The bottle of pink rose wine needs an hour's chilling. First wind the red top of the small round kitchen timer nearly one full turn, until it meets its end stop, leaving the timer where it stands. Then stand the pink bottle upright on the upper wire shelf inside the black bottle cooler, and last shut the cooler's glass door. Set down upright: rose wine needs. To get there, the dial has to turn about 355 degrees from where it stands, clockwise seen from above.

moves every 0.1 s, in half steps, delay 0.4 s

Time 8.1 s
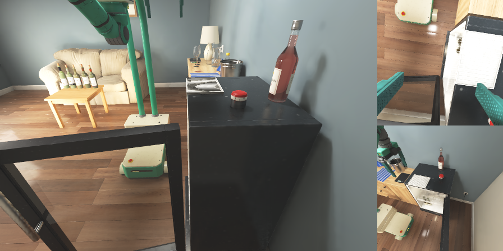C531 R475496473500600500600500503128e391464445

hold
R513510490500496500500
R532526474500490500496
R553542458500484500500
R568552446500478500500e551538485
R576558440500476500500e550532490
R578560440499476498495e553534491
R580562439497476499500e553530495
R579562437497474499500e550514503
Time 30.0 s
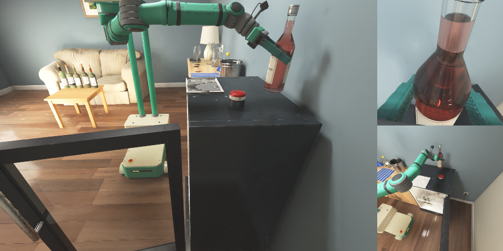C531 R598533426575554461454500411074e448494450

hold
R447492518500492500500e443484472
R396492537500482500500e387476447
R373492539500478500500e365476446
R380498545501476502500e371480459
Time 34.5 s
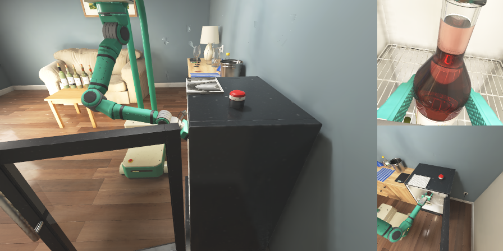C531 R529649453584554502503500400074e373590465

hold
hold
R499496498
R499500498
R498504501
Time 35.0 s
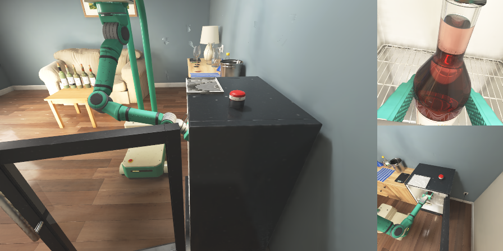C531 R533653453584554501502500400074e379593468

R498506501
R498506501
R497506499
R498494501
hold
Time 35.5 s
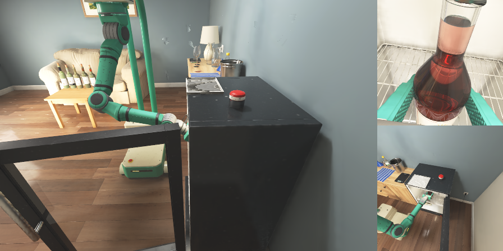C531 R533654453584554501502500400074e380593468

hold
R499494498
hold
hold
R500500500500500500536
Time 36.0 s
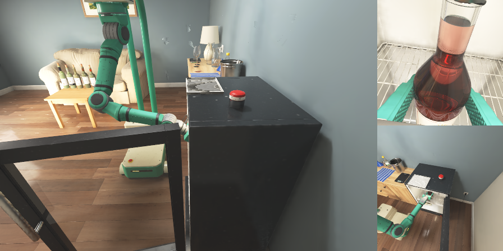C531 R533655453584554501502500400074e380593468

hold
R498502501500500500500
hold
R494502501500500500503
R473498499
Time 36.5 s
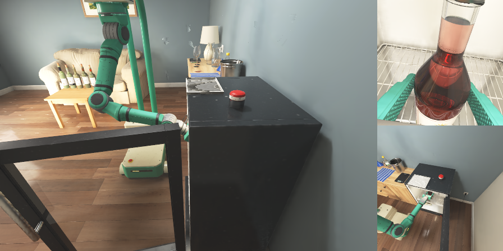C531 R533654453584554501502500400103e380593468

R451492499500498500506
R428486496
R412482495501496502495
R407468486498494505500
R412452473497490508485e428412450
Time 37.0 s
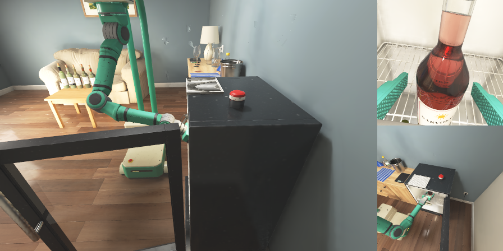C531 R529654453584553501502500400119e377593468

R419434458495486513500e445382429
R425420447493486519486e456366425
R429414443491484519500e466366436
R428412441491482519487e468374451
R426414442491482519500
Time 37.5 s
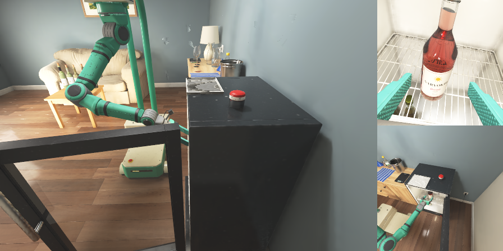C531 R503642447581558505508497400101e354574459

R425414442492482521488
R423416443490482522500
R418418443489482523488
R417420444489480525500
R415422445490480527488
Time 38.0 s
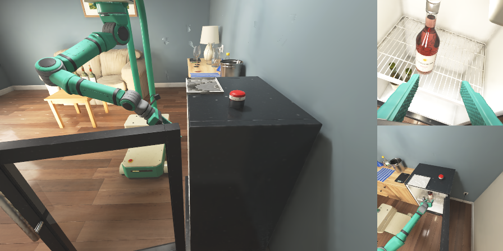C531 R485622432569572510522492403062e346547449

R410422445489480527500
R408424444487478528489
R408424444487478528500
R408424444487478528489
R405424443488478530500
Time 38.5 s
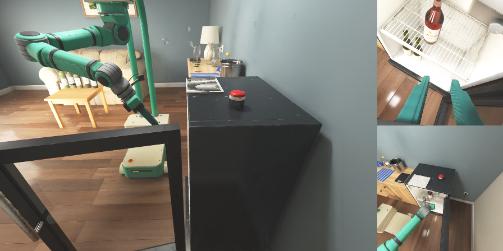C531 R461599417549586512541489410038e340520446

R407424442488480530484
R414426434487480528500
R422432422489480527500
R445446406490484522500
R469460395492490517500
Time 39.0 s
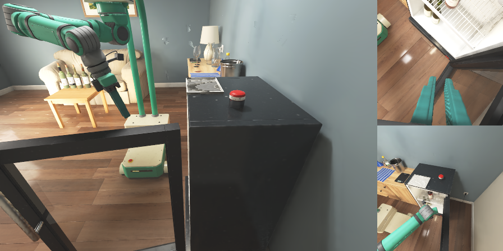C531 R435578402522597508562493422002e339497448

R492478389494494511500
R511490387
R522498391
R524502396
R522520406
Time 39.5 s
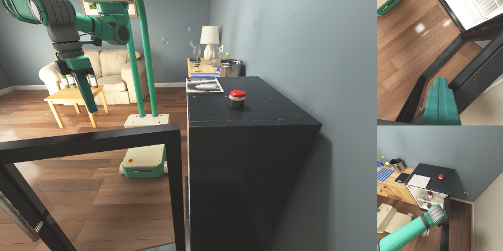C531 R420563374502600501573499432000e352486444

R518536416496500502500
R513556443
R507576477
R499580498
R499566507
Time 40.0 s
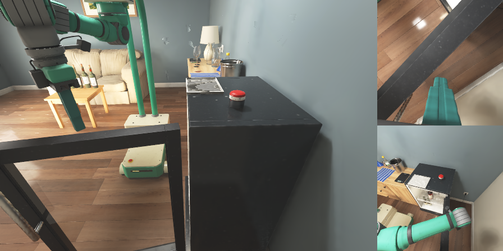C531 R424565350502600502573500432000e375494436

R499542507
R500518504
R500504500
hold
hold
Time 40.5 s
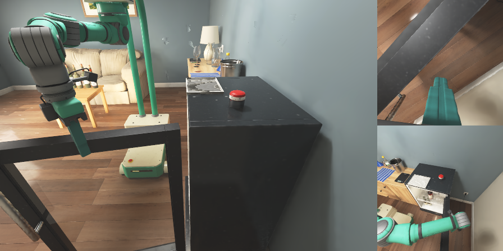C531 R425583347501600501574500432000e383505433

hold
hold
R500502500
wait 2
R500500500
hold
R500500504
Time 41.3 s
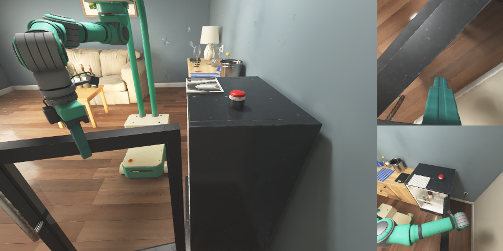C531 R425584347501600500573499432000e382506433

R496500524
R488500545
R482498561
R481498568
R480498591504498498500e413470527
R482498594
R489498595
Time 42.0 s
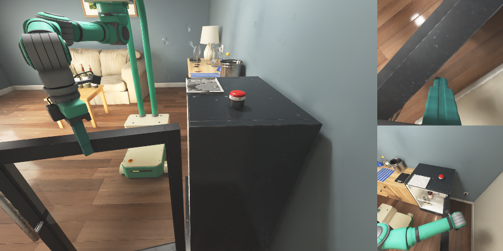C531 R424585352501600500573499432000e374504435

R494498596503500496500
R505498595
R511500594
R520500594
R525500592504498498500
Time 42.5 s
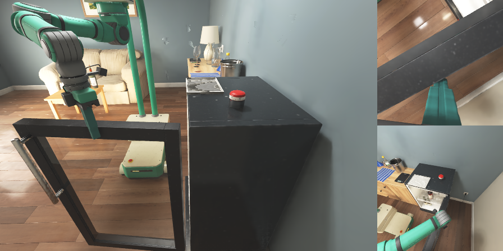C531 R420584374501600500574499433000e352497442

R535500590503498496500
R539500588
R546498584
R552498579
R558500572503498496500
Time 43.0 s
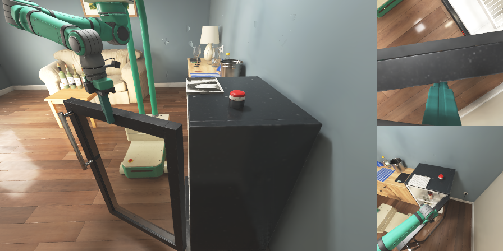C531 R425584402503600500574498433000e340491449

R559500565
R559500556
R559498550
R559498545501500497500
R557500537
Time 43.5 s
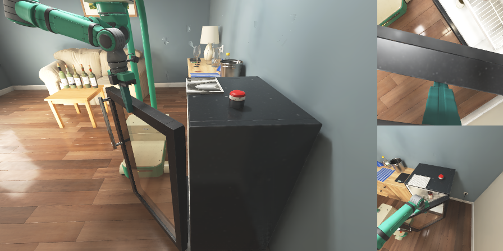C531 R437584422505600501574497433000e344488447

R555500534
R553500528
R550500523501500497500
R546500518
R543498515
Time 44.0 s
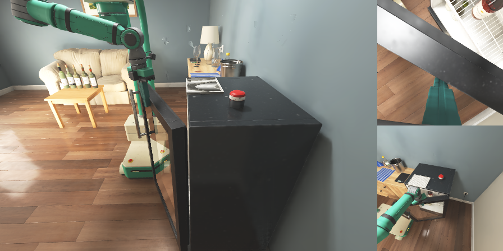C531 R453584435506600501574496433000e356487442

R539500513
R536500510
R532500507501498497500
R528500507e525496497
R522500505e522494499
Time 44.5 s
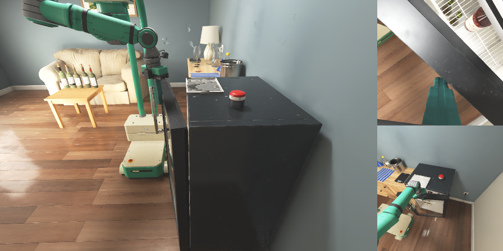C531 R467584442507600501574496433000e368488438

R512498503e513500499
hold
hold
hold
R481488498
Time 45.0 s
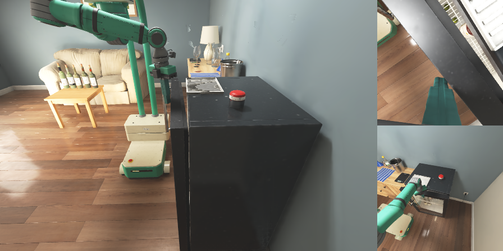C531 R475584444508600502575495434000e376488437

R463472497500500500538
R455448488
R456426476500500500540
R461412468500500500540
R470408463501500502540e462490513
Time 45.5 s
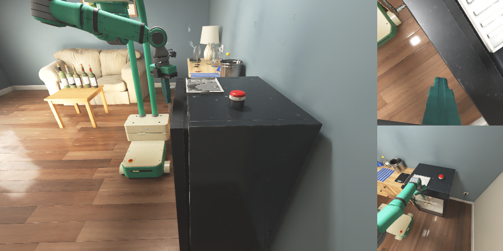C531 R473582444508600502575495434000e372486438

R476418467501500502540e472504506
R481438474501500502540
R491466486500500500520
hold
hold
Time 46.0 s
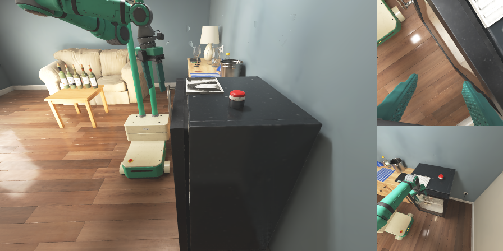C531 R462560436508600502575495434094e360480443

hold
hold
hold
hold
hold
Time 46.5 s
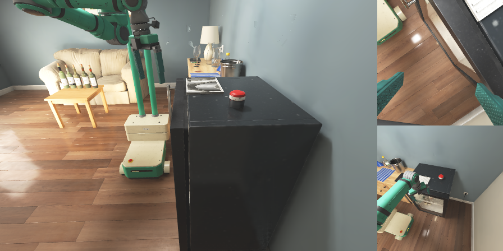C531 R461554434508600502575495434128e359479444

hold
hold
hold
hold
hold
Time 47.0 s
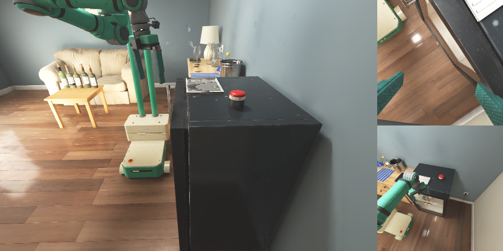C531 R461554434508600502575495434128e359479444

done
